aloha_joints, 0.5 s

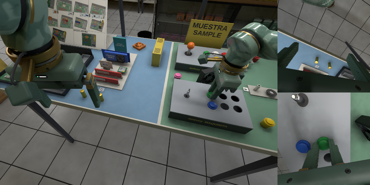R joints 107 55 -106 106 -117 94 -57, 487 -281 67, 1 0 -100, 98 -17 1, 23. L joints 131 45 -103 132 144 -100 114, 350 160 201, 0 0 -100, 0 100 0, 110. Torso joints 283. Base. Camera 166 0 462, 63 0 -77, 0 -100 0
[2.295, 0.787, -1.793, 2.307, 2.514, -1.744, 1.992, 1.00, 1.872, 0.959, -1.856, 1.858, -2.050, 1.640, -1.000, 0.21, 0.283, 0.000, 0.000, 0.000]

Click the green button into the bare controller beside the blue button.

[2.293, 0.786, -1.793, 2.307, 2.512, -1.743, 1.992, 1.00, 1.872, 0.958, -1.855, 1.852, -2.047, 1.641, -1.005, 0.35, 0.283, 0.000, 0.000, 0.000]
